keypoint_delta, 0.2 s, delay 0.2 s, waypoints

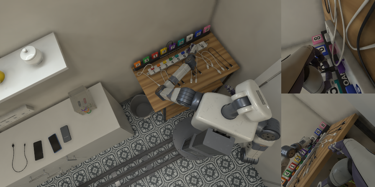R 483 1415 453, -92 -2 40, 40 -1 92, 96, tips 15 -12 123, 21 106 124, 4 106 125, -13 107 122, -28 104 102. L 235 1376 868, -42 44 79, -88 3 -48, 2, tips 18 -35 106, 19 -59 108, 7 -45 65, -10 -43 58, -22 -41 52. Base. Camera 2256, -13 94 32, 99 13 0

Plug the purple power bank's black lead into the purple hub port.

R499498501501503497499501498r500500500 L500503500504500502496500498t500496498i500503499m500500500r500500499l501500499 B500500500
